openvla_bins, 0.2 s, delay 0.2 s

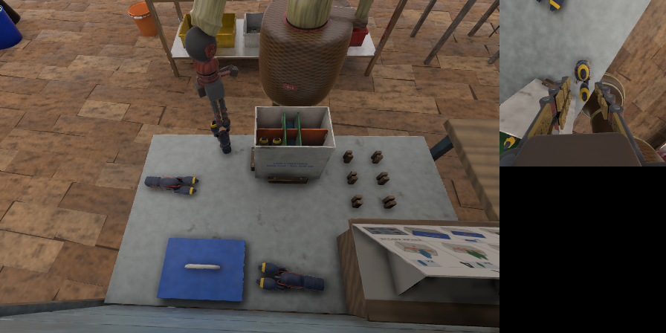R -113 -182 823, 4 47 88, -48 -76 44, 43. Base. Camera 821, -4 -48 -88

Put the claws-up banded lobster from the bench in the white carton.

129 133 137 128 128 128 80 128 128 128
